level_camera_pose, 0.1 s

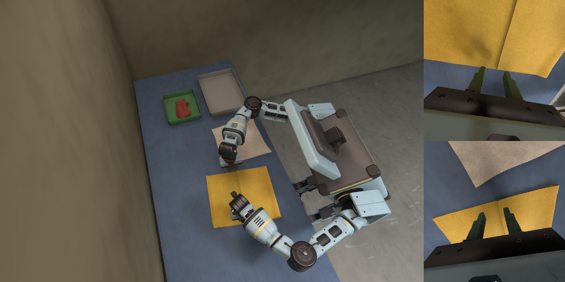R 69 1311 688, 17 99 2, 97 -17 15, 40. L 115 1320 416, 18 98 2, 97 -18 16, 40. Base. Camera 2179, -3 83 55, 100 4 0
R517828422517599502597483515040 L529830354518598502597482516040 B500500500

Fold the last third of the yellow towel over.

R507824420513599501598487515040 L518825353514599502598486516040
